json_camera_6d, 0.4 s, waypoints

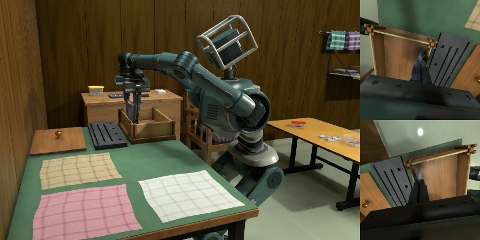R -277 -110 1545, -1 97 26, 93 -8 35, 2. L -195 -56 1353, -1 96 27, -93 9 -35, 2. Base. Camera 458, 2 -96 -26
{"right": {"position": [-0.277, -0.110, 1.545], "rotation": [-0.362, -0.249, 0.898, 0.932, -0.081, 0.353], "gripper": 0.002}, "left": {"position": [-0.195, -0.056, 1.353], "rotation": [0.357, 0.256, -0.898, -0.934, 0.086, -0.347], "gripper": 0.002}, "base": [0.000, 0.000, 0.000]}

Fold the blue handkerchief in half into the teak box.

{"right": {"position": [-0.278, -0.105, 1.547], "rotation": [-0.362, -0.249, 0.898, 0.932, -0.081, 0.353], "gripper": 0.000}, "left": {"position": [-0.195, -0.051, 1.354], "rotation": [0.365, 0.255, -0.895, -0.931, 0.088, -0.355], "gripper": 0.000}, "base": [0.000, 0.000, 0.000]}
